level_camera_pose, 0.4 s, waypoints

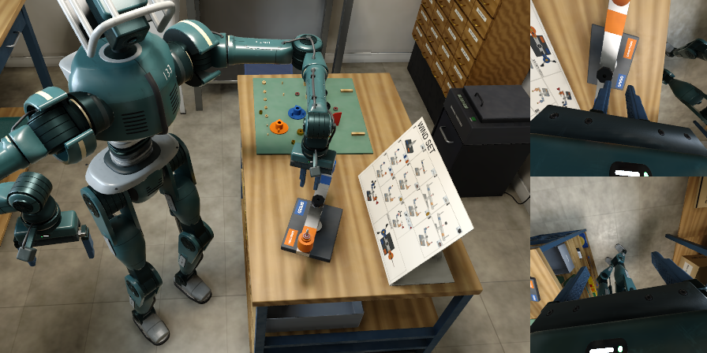R -406 882 560, 0 100 -1, -98 0 -19, 110. L 159 966 862, 1 100 -2, -96 1 28, 27. Base. Camera 1182, 3 74 67, 100 -4 0
R398720390500600499402500481110 L540741466501600498404501528027 B500500500

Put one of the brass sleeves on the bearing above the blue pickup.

R398720390500600499402499481110 L538749502501600499401501511027
